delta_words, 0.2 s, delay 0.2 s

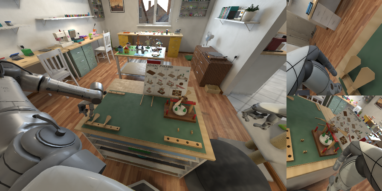R 523 407 261, 0 100 0, -51 0 86, 6, tips 17 35 123, 18 67 124, 7 47 80, -11 44 71. L -398 561 425, -5 91 -40, 97 -6 -25, 9, tips 16 -32 134, 16 -69 136, 6 -47 80, -11 -43 71. Base. Camera 649, 0 66 75, 100 0 0

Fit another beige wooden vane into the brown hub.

R right 0 close 1t500501500i500499500m500500500r500500500 L left 29 down 28 near 2 tipaway 2 ccw 4 tipleft 3 close 1t500501500i500500500m500500500r500500500 B500500500
